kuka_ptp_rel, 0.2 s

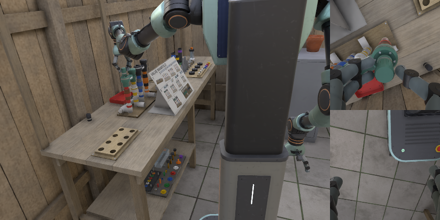R joints -40 0 92 0 -52 -90, 120 -235 685, 0 0 -100, 0 100 0, 126, tips 0 -75 146, 12 74 147, -12 74 147. L joints 43 45 55 32 -105 -69, 526 611 1078, 0 0 -100, -71 70 0, 31, tips 0 24 145, 12 -24 146, -12 -24 147. Torso joints 853. Base. Camera -798 179 1451, 89 14 -43, 12 -99 -8

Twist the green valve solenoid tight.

L: PTP_REL {A1 0.17, A2 -0.22, A3 0.02, A4 -0.62, A5 -0.42, A6 21.89}
L: GRIP(31.6)
L: SET_thumb({thumb_x 0.0, thumb_y 1.0, thumb_z 0.0})
